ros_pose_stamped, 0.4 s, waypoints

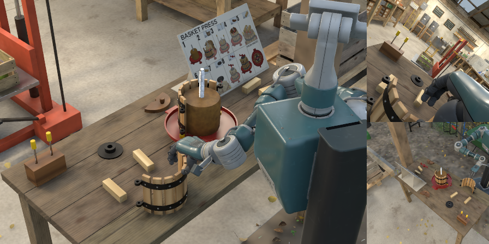R 350 238 186, 33 21 -92, 80 46 39, 29, tips 15 25 124, 24 69 126, 7 69 125, -10 40 66, -22 39 60. Base. Camera -837 571 1258, 77 -22 -59, -28 -96 0
pose: {position: {x: 0.3500, y: 0.2383, z: 0.1858}, orientation: {x: 0.491, y: 0.848, z: 0.176, w: 0.095}}
gripper: {position: 0.0295}
thumb: {thumb_x: 0.0151, thumb_y: 0.0245, thumb_z: 0.1245}
index: {index_x: 0.0240, index_y: 0.0690, index_z: 0.1256}
middle: {middle_x: 0.0067, middle_y: 0.0690, middle_z: 0.1255}
ring: {ring_x: -0.0101, ring_y: 0.0402, ring_z: 0.0659}
little: {little_x: -0.0217, little_y: 0.0395, little_z: 0.0596}
base: {forward: 0.0000, left: 0.0000, turn_left: 0.000}

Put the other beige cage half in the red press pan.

pose: {position: {x: 0.3543, y: 0.2381, z: 0.1439}, orientation: {x: 0.492, y: 0.847, z: 0.180, w: 0.093}}
gripper: {position: 0.0299}
thumb: {thumb_x: 0.0153, thumb_y: 0.0244, thumb_z: 0.1245}
ring: {ring_x: -0.0102, ring_y: 0.0402, ring_z: 0.0653}
little: {little_x: -0.0216, little_y: 0.0396, little_z: 0.0594}
base: {forward: 0.0000, left: -0.0001, turn_left: 0.000}
